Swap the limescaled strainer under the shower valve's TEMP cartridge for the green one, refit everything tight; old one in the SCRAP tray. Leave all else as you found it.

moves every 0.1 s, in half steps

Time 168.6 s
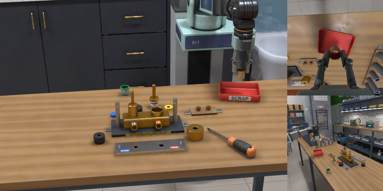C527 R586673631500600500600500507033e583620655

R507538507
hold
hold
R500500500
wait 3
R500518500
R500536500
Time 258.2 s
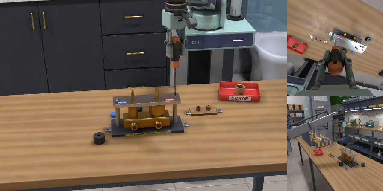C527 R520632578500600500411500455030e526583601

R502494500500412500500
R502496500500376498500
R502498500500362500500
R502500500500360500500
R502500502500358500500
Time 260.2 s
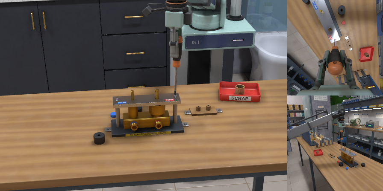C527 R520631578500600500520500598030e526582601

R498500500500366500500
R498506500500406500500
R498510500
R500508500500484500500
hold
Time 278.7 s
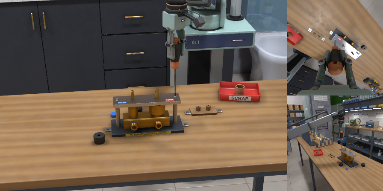C527 R520632578499600500428500431030e527584601

R500494500500544500500
R502494500500472500500
R502494500500412500500
R502496500500376500500
R502498500500364500500
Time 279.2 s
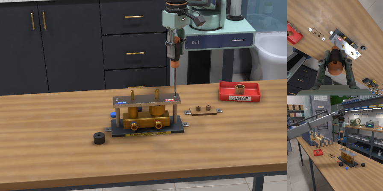C527 R520632578500600500437500423030e527583601

R502498500500360500500
R500500500500358500500
R500500500500358500500
R500500502500358500500
R500500502500358500500
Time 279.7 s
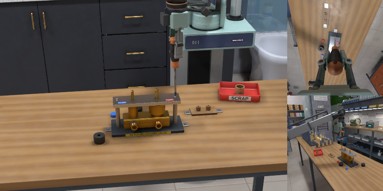C527 R521632578500600500537500407030e527583601

R500500502500358500500
R500500500500360500500
R500500500500360500500
R500500502500358500500
R500500502500358502500
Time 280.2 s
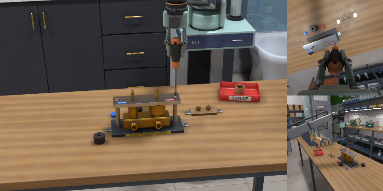C527 R521632578500600500599500488030e526583601

R500498502500358502500
R500498500500358502500
R498500500500358500500
R498500500500358500500
R498500500500358500500
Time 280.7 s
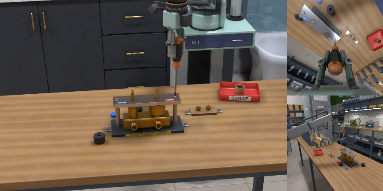C527 R521632578500600500567500575030e527583601

R500500500500358500500
R498500500500360500500
R498500500500368500500
R498504500500406500500
R500508500
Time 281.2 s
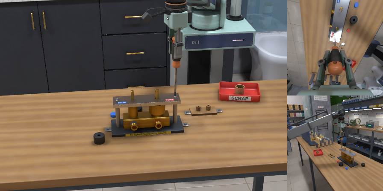C527 R520632578500600500464500593030e526583601

R500510500500484500500
hold
hold
hold
R500506500500546500500
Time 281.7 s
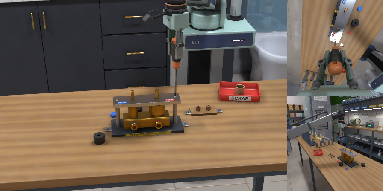C527 R520632578500600500457500590030e526584601

R502506500500592500500
R502506500500626500500
R502506500500634500500
R502508500500636500500
R502508500500638500500
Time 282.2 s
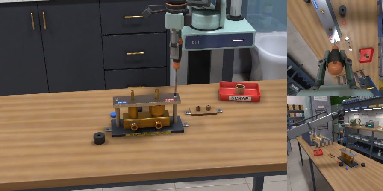C527 R520632579500600499528501596030e527584602

R502508498502638500500
R500508498502638500500
R500508498502638500500
R500508500500638500500
R500508500500638500500
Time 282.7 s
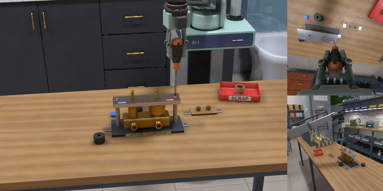C527 R521632578500600500596500526030e527584601

R500508500500638500500
R500508498500640500500
R500508498502640500500
R500508498502640500500
R500508498500636498500
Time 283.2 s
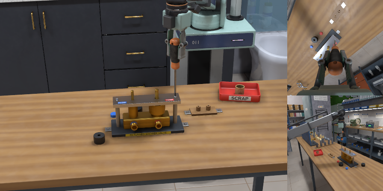C527 R521632578500600500566500425030e527584601

R500508498500610500500
R500508500500578500500
R500508498500544500500
R500508500500524498500
hold
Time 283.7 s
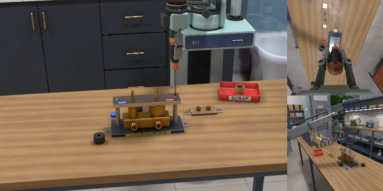C527 R521632578499600500521500402030e527584601

hold
hold
R500488498500494500500
R496466499502474500500
R477444497500438500500
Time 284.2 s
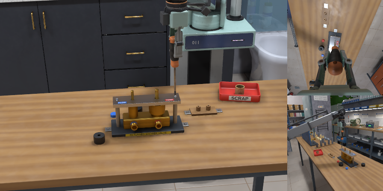C527 R520629578500600500529500404030e527582601

R459436498500402500500
R445448497500380500500
R441462497500372500500
R441476497500370500500
R437486496500370500500
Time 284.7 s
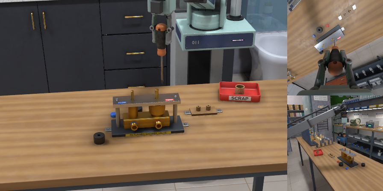C527 R508620577500600500593500464030e516573600

R432490494500370502500
R426492495500370502500
R420494496500370502500
R416498495500370500500
R416502495500370500500
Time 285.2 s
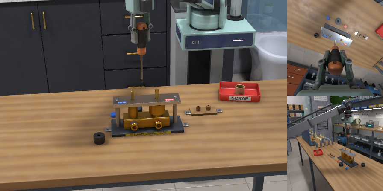C527 R491619576500600500582500557030e502571598

R422506494500370500500
R431508497500370502500
R439512497500372502500
R441522497500378502500
R445532497500388500500
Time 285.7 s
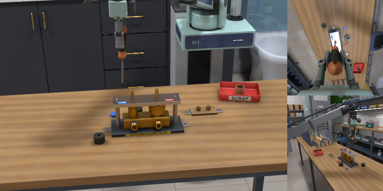C527 R478621575500600500509500600030e488573597

R459538496500408500500
R476536500500428500500
R490524502500456500500
hold
R500502500
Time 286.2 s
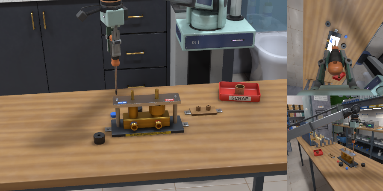C527 R472627575500600500460500592030e483578596

hold
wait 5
R500506498
R500512498
R502516498
R502514498
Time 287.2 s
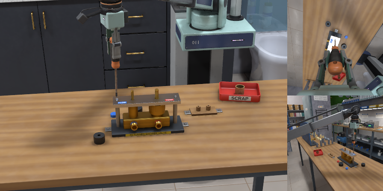C527 R472629575500600500460500592030e483580596

R500512500
R500512500
R500512500
R500510500
hold
hold
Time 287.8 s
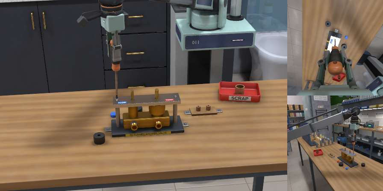C527 R472631575500600500460500592030e483582596

R500506500500548500500
R500508500500598500500
R500508500500634500500
R500508500500644500500
R500508500500648500500
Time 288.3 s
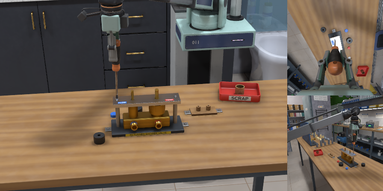C527 R472631575500600500526500597030e483582596

R500508500500648500500
R502508500500648500500
R502508500500648500500
R502508500500648500500
R502508500500648500500
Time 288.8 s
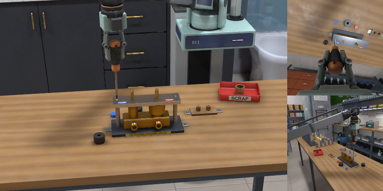C527 R473631575500600499598500520030e483582596

R500508498500648500500
R500508498500648498500
R500508498500648498500
R500508498500650498500
R500508498500650498500
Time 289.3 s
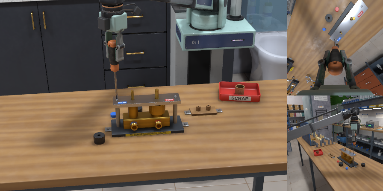C527 R473631575499600499570500429030e484582596

R500508498500648498500
R500508498500648498500
R500508498500648498500
R500508498500648498500
R500506498500648498500
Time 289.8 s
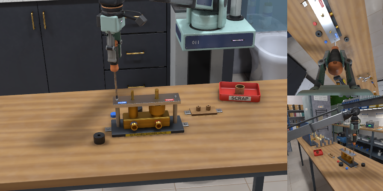C527 R473632574499600500456500410030e483582596

R500506500500648498500
R500504500500640498500
R500500500500598500500
R500496500500544500500
R500494500500470500500
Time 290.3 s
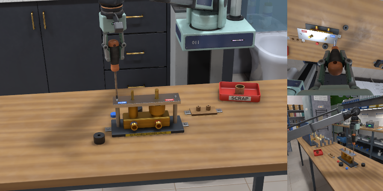C527 R473632574499600501404500474030e483582595

R500494500500412498500
R502496500500376498500
R502500500500362500500
R502500500500360500500
R502500500500358500500
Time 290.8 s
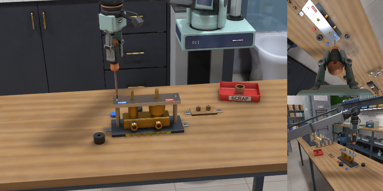C527 R473631574500600500455500411030e483582596

R500500502500358500500
R500498502500358500500
R500498502500360500500
R500500502500360500500
R500500502500358500500
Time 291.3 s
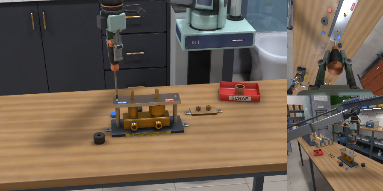C527 R473631575500600500557500418030e483582596

R500500502500358500500
R500500500500358500500
R498500500500358500500
R498500500500358500500
R498500502500358502500
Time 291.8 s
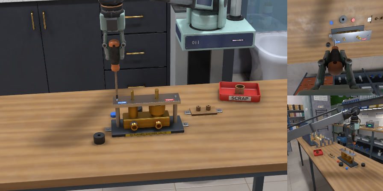C527 R473631575500600500599500511030e483582596

R500498500500360502500
R500498500500360502500
R498498500500358500500
R498500500500358500500
R498500500500358500500
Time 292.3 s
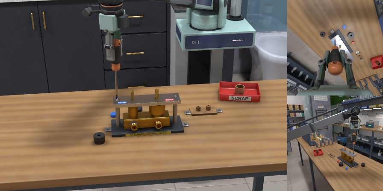C527 R472631575500600500539500592030e483582596

R500502498500366500500
R500506498500406500500
R500510500500452500500
R500508500500484500500
hold
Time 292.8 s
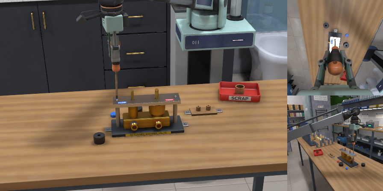C527 R472632575500600500477500597030e483582596

hold
hold
R500506500500548500500
R500506500500596500500
R500506500500632500500
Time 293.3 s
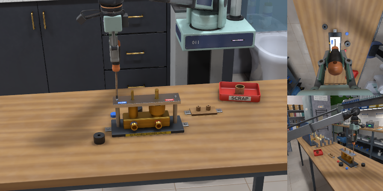C527 R472632575500600500499500600030e483583596

R502506500500642500500
R502506500500644500500
R502506500500644500500
R500506500500644500500
R500506500500644500500
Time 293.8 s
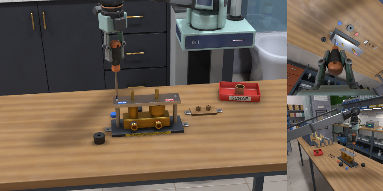C527 R473632575500600500581500559030e483583596

R500506500500644500500
R502506500500644500500
R502506498500644500500
R502506498500644500500
R500506498500644498500
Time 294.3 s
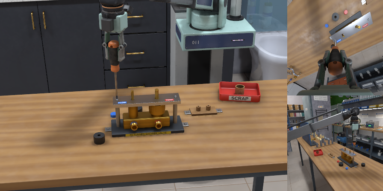C527 R473632575499600500590500457030e484583596

R500506498500644498500
R500506498500644498500
R500506498500644498500
R500506498500644500500
R500506498500644498500
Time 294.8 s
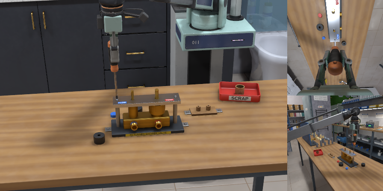C527 R473632574499600500495500400030e484583596

R500506500500644500500
R500506500498644498500
R500506500498644500500
R498504500498636498500
R498500498500598498500
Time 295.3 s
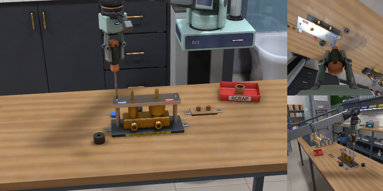C527 R473632574499600500410499455030e483583596

R500496498500544498500
R502494498500470500500
R502494500498412500500
R502496500498376500500
R500500502500364500500
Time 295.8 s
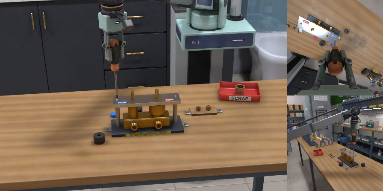C527 R473631574500600500422499437030e483582596

R500500502500360500500
R502500502502358500500
R500498502502358500500
R502498500500358500500
R500500500500358500500
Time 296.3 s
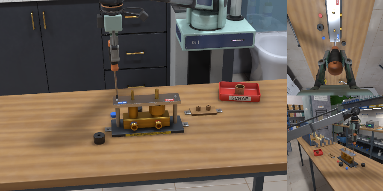C527 R473631574500600500517500402030e483582596

R500500502500358500500
R500500502500358500500
R500500502500360500500
R500500502500360500500
R498500502500358500500
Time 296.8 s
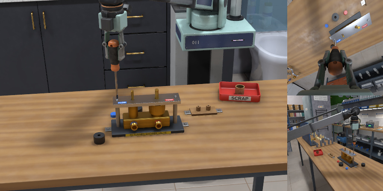C527 R473631575500600500595500468030e483582596

R498500500500358500500
R498498500500358500500
R498500500500358502500
R498500500500358502500
R500500500500358500500
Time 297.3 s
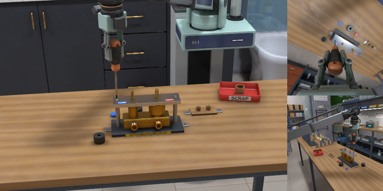C527 R472631575500600500573500568030e483582596

R500500500500360500500
R500498500500360500500
R498500498500366500500
R500504498500406500500
R500510500500450500500
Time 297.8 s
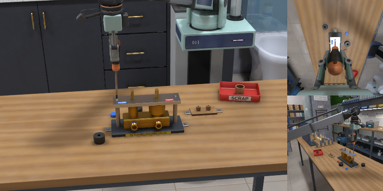C527 R472631575500600500484500599030e483582596

R500508500
R500506500
hold
hold
R500506500500548500500
